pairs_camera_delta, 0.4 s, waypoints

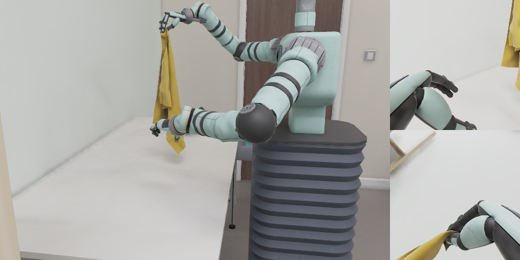R -132 -410 1492, -56 83 -6, -71 -51 -48, 0, tips 11 35 104, 18 38 104, 3 38 105. L -97 20 1251, 0 53 85, 91 35 -22, 58, tips 12 -4 105, 18 -75 105, 3 -75 105. Base. Camera 1359, 0 -97 -25

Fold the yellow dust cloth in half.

R: position x=-5 y=+5 z=-26 rotation rx=+0.0 ry=-7.3 rz=-2.1 thumb thumb_x=+8 thumb_y=+40 thumb_z=-27 index index_x=-4 index_y=-24 index_z=-17 middle middle_x=+2 middle_y=-14 middle_z=-10 | L: position x=-9 y=+9 z=-4 rotation rx=+8.7 ry=-7.4 rz=-4.8 grip=+1 thumb thumb_x=+0 thumb_y=+0 thumb_z=+0 index index_x=+0 index_y=+0 index_z=+0 middle middle_x=+0 middle_y=+0 middle_z=+0 | base forward=+0 left=+0 turn_left=+0.0
